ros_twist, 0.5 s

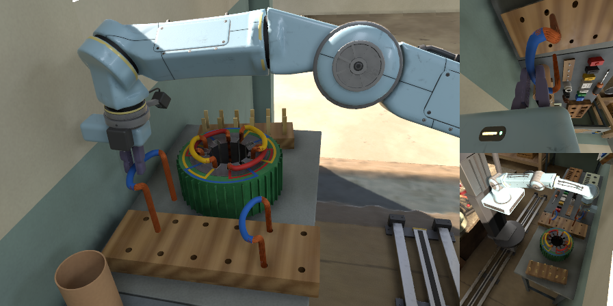R 778 -29 206, 5 0 -100, -100 -1 -5, 10. Base. Camera 475 436 561, 24 -80 -55, -97 -23 -8

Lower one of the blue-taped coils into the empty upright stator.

twist: {linear: {x: -0.049, y: -0.214, z: 0.084}, angular: {x: -0.01, y: -0.03, z: -1.09}}
gripper: {position: 0.000}
cmd_vel: {linear: {x: 0.000, y: 0.000}, angular: {z: 0.000}}
